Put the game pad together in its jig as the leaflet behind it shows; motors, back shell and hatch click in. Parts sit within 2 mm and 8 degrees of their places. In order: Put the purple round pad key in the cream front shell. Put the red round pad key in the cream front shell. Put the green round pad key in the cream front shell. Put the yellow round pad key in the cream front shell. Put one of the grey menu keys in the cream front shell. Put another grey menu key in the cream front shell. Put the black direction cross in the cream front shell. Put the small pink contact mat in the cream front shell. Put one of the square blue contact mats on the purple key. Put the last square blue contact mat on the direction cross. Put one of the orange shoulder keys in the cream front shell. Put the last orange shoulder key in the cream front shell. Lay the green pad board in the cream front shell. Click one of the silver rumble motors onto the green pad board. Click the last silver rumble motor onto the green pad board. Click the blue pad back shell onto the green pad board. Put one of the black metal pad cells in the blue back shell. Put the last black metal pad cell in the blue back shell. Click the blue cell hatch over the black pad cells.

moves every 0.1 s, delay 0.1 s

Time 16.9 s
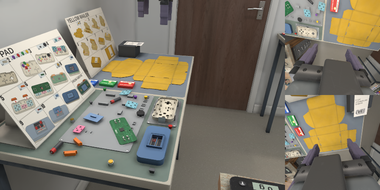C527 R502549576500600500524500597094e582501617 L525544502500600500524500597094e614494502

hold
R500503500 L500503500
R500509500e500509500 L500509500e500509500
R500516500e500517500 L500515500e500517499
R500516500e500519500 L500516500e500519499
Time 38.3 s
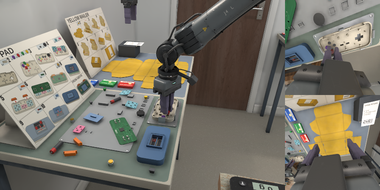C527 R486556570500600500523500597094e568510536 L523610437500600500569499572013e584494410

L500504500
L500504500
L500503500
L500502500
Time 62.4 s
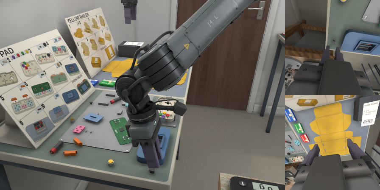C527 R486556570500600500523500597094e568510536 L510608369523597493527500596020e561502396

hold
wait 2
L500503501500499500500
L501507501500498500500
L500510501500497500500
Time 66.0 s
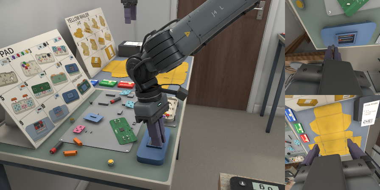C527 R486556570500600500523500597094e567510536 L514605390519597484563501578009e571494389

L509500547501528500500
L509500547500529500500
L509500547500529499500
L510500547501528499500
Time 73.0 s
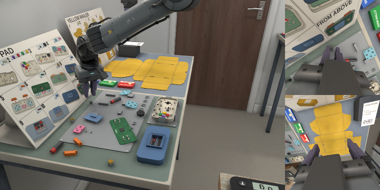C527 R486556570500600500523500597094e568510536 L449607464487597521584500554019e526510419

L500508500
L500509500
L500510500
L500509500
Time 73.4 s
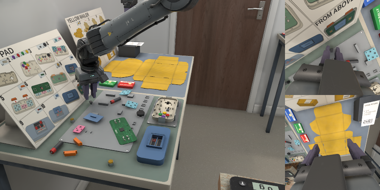C527 R486556570500600500523500597094e568510536 L449610464487597521584500554019e525510420

L500507501
L500505500
L500503500
hold
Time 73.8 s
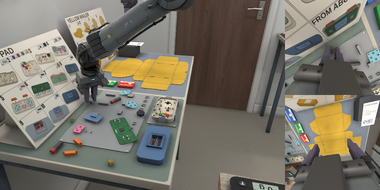C527 R486556570500600500523500597094e568510536 L449614464487597521584500554019e523510421

L500500500
L500500500500500500497
hold
hold
L500500500500500500497
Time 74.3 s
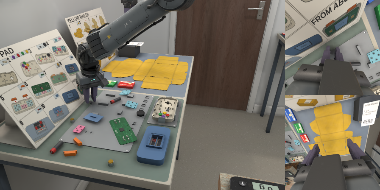C527 R486556570500600500523500597094e568510536 L449614464487597521584500554016e523510421

L500500500500500500497
hold
L500500500500500500497
hold
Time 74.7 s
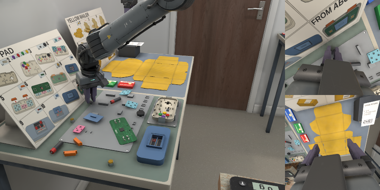C527 R486556570500600500523500597094e568510536 L449614464487597521584500554010e523510421

L500500500500500500497
hold
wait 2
L500496499
L500492499
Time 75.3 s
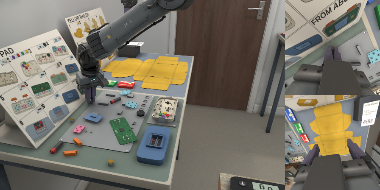C527 R486556570500600500523500597094e568510536 L449614464487597521584500554009e523510421

L501488500e509502500
L503485500
L511485499500503500500
L520487496500506500500
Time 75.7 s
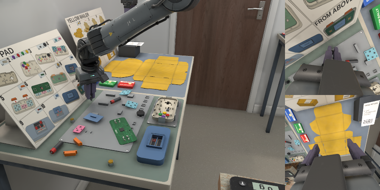C527 R486556571500600500523500597094e567511536 L450608464487597521585500553009e529511419

L532492495500510499500
L541497495500512500500
L546499493500514500500
L548500492500515500500
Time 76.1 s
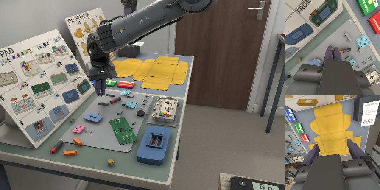C527 R486555570500600500523500597094e567511536 L465605462490597522592500539009e541510411

L548500493500515500500
L549500493500514500500
L548500493501514500500e525490479
L548501492501515499500e523489480
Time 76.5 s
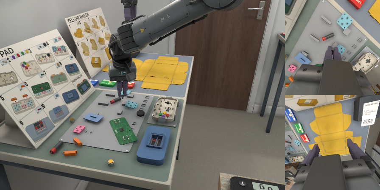C527 R486556570500600500523500597094e567511536 L484604459495597523598501520009e550507402

L548501493500515500500
L549500493500514500500
L549500492500514499500
L547500492500514500500
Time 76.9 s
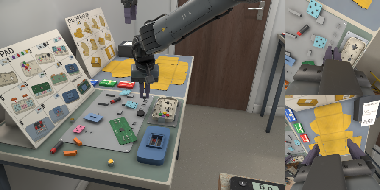C527 R486556570500600500523500597094e567511536 L506605456501597524600500497009e559501392

L540502494500512500500
L532504495500510500500
L520505497501506500500
L510506498500503500500
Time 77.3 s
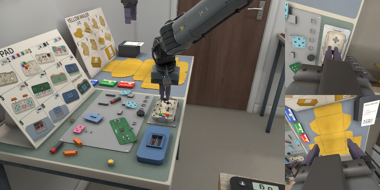C527 R486556570500600500523500597094e567511536 L524605453505597524598500478009e563495385

L503506499
L500505501
L500504501
L500503500
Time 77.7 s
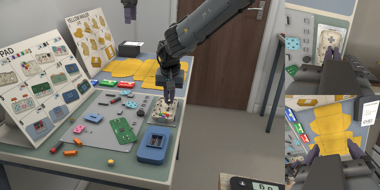C527 R486556570500600500523500597094e567511536 L527608452506597524597500476009e563496385

L500502500
hold
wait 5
L500501500
L500502500
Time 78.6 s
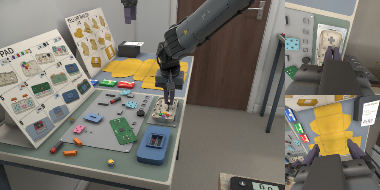C527 R486556570500600500523500597094e567511536 L527609452506597524597500476009e563496385

L500503500
L500504499
L500505500
L499505500
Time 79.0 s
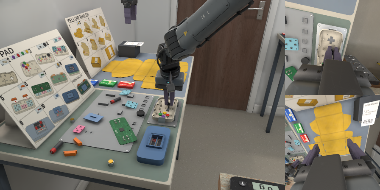C527 R486556570500600500523500597094e567511536 L527610452506597523597500476009e562496386

L499504500
L500504500
L500502500
hold
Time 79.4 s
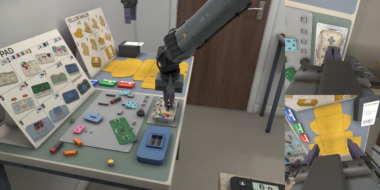C527 R486556570500600500523500597094e567511536 L527612452506597524597500476009e562497387

hold
L500500500500499500504
hold
hold
hold
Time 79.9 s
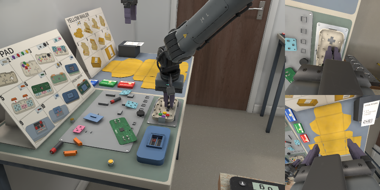C527 R486556570500600500523500597094e567511536 L527612452506597524597500477010e562497387

hold
hold
L500496500
L499492500e504497499
L498489499500499500500e506496498
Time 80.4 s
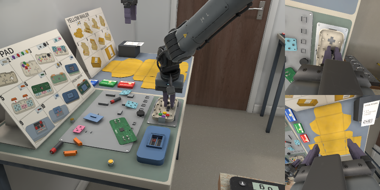C527 R486556570500600500523500597094e567511536 L527612452506597524597500477013e562497386

L497488499499496500500
L491490496497490500500
L483493494496483500500
L477496491494477500500
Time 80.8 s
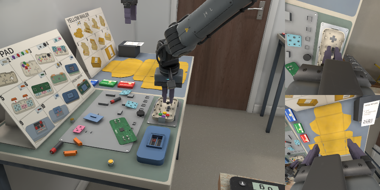C527 R486556570500600500523500597094e567511536 L523606451503598521599500488013e566495386

L473499488493473500526
L471500488493471499500
L471500488492470498500
L472501488492470498500
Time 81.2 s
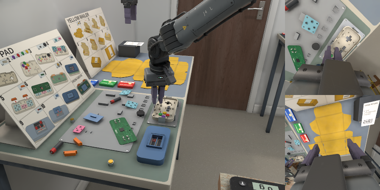C527 R486556570500600500523500597094e568511536 L511606446497599511595499530013e568498394

L475501489494472497500
L479501492495478497500
L485503494496484498500
L492504496498491499500
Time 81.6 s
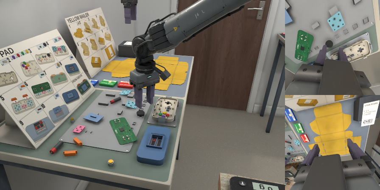C527 R486556570500600500523500597094e568511536 L501606442500600501577500563039e567502403

L497504498499496499500
hold
L499501500
hold
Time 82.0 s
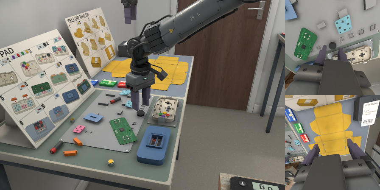C527 R486556570500600500523500597094e568511536 L500608441501600500573500568039e566503405

hold
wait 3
L500504501500501500500
L500508501
L500510500500501501500
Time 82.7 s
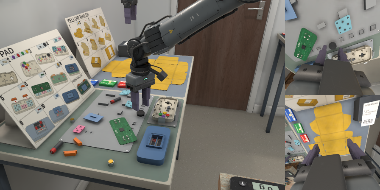C527 R486556570500600500523500597094e567511536 L500609441501600500574500568039e565503405

L501510500
L501509500
L499507501
L500505501
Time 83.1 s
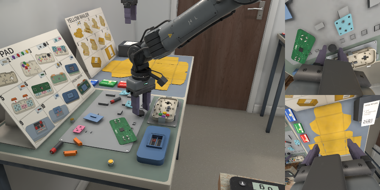C527 R486556570500600500523500597094e568511536 L500613441500600500574500567039e563504405

L500503500
hold
L500500500
L500500500500500500497
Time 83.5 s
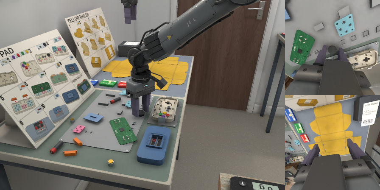C527 R486556570500600500523500597094e568511536 L500614441500600500574500567039e562504405

hold
L500500500
L500500500500500500497
hold
L500500500500500500497
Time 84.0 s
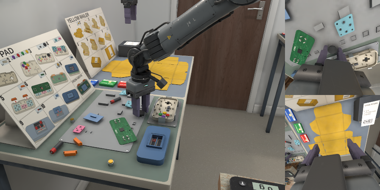C527 R486556570500600500523500597094e567511536 L500614441500600500574500567034e562504405

hold
L500500500500500500497
hold
L500500500500500500497
hold
L500500500500500500497
hold
L500500500500500500497
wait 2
L500496500
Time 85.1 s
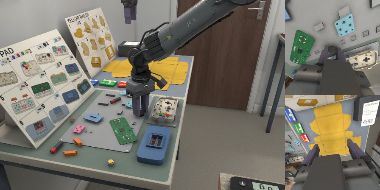C527 R486556570500600500523500597094e567511536 L500614441500600500574500567029e562504405

L500492500
L501488500
L502484501
L506484505500502500500
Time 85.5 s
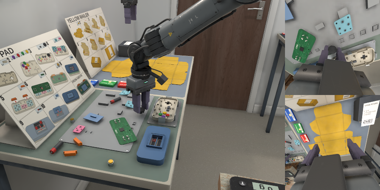C527 R486556570500600500523500597094e567511536 L500609441500600500574500567029e565503404

L512486508500503500500
L519491513500504500500
L525496517500505500500
L527499519500505500500e505496494
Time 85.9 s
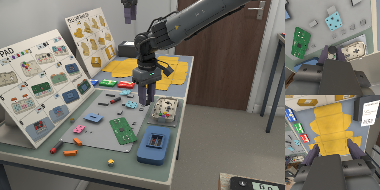C527 R486556570500600500523500597094e567511536 L508605447500600500578500562029e568501400

L528500519500505500500
L529500520500506500500
L527501519500506500500
L523503516500505500500
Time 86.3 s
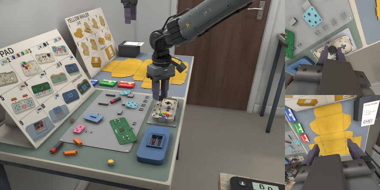C527 R486556570500600500523500597094e567511536 L519605455500600500583501556029e569500398

L519504513500504500500
L512505508
L505507504500501500500
L501507502
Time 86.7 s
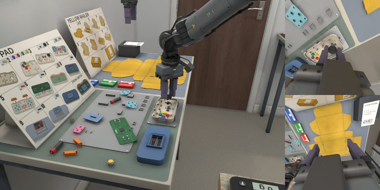C527 R486556570500600500523500597094e567511536 L526607459499600500585501552029e567500398

L501506501
L501504500
L500503500
hold
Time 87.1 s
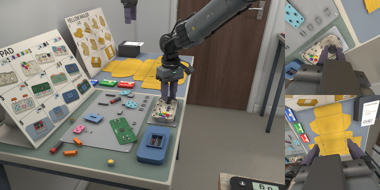C527 R486556570500600500523500597094e567511536 L527609460499600500585501552029e567501399

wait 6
L500501500
L500503500500501500500
L500504500
L500504500500501500500
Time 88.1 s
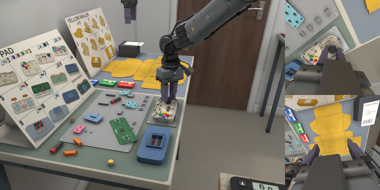C527 R486556570500600500523500597094e567511536 L527610460499600500586501551029e567501400

L500504500500501500500
L500505500
L500505500
L500503500
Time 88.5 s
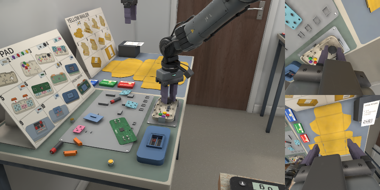C527 R486556570500600500523500597094e567511536 L527613460499600500586501550029e566502401

L500501500
hold
hold
L500500500500500500504
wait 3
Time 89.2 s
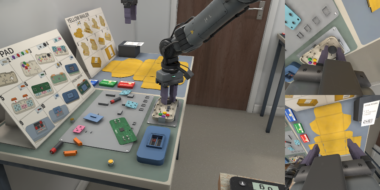C527 R486556570500600500523500597094e567511536 L527613460499600500586501550029e566502401

hold
hold
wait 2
L500497500
L500493500
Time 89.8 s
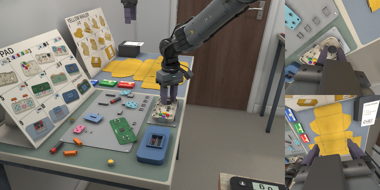C527 R486556570500600500523500597094e567511536 L527613460499600500586501550033e566502401

L499490499
L497488498500501500500
L489489495500504500500
L479493490500507500500
